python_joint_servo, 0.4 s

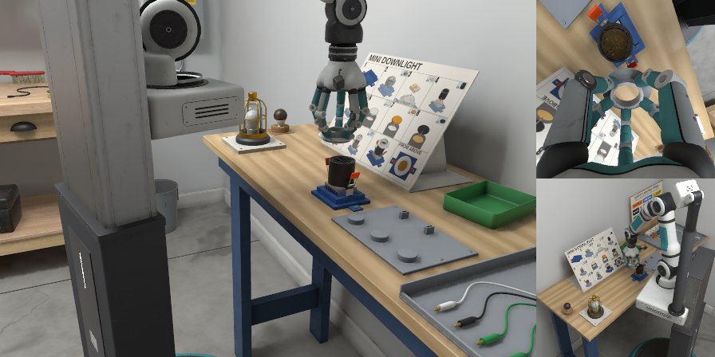R joints 25 9 136 1 35 -104, 384 -150 140, 0 1 -100, 21 98 1, 43, tips 0 -32 147, 33 -11 146, 18 24 146, -15 21 147, -25 -9 146. Torso joints 769. Base. Camera -349 -864 405, 56 75 -36, 80 -60 0
arm.servo_j([0.441, 0.149, 2.378, 0.014, 0.614, -1.808])
arm.gripper.move(0.043)
arm.move_thumb(0.000, -0.032, 0.147)
arm.move_index(0.033, -0.011, 0.146)
arm.move_middle(0.018, 0.024, 0.146)
arm.move_ring(-0.015, 0.021, 0.147)
arm.move_little(-0.025, -0.009, 0.146)
torso.move(0.769)
base.move(0.000, 0.000, 0.000)

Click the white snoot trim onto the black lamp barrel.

arm.servo_j([0.627, 0.163, 2.399, -0.006, 0.580, -1.978])
arm.gripper.move(0.028)
arm.move_thumb(0.000, -0.021, 0.142)
arm.move_index(0.017, -0.006, 0.140)
arm.move_middle(0.011, 0.013, 0.140)
arm.move_ring(-0.007, 0.009, 0.140)
arm.move_little(-0.011, -0.005, 0.140)
